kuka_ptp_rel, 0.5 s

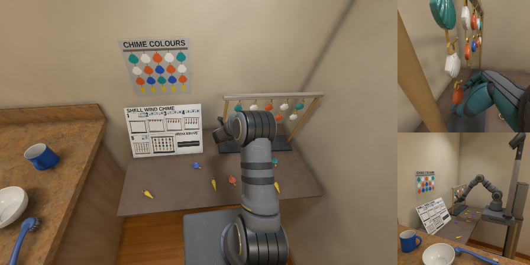R joints 6 45 7 105 70 -46 26, 595 -116 166, 75 -6 -66, -8 -100 -1, 22, tips 13 16 104, 13 65 105, 6 36 58. Torso joints 590. Base. Head -7 49. Camera 18 150 820, 66 -8 -75, -12 -99 0

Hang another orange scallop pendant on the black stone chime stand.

GRIP(32.3)
SET_thumb({thumb_x 0.3, thumb_y -8.6, thumb_z 0.1})
SET_index({index_x 0.2, index_y 7.6, index_z 0.1})
SET_middle({middle_x 0.0, middle_y 0.0, middle_z 2.1})
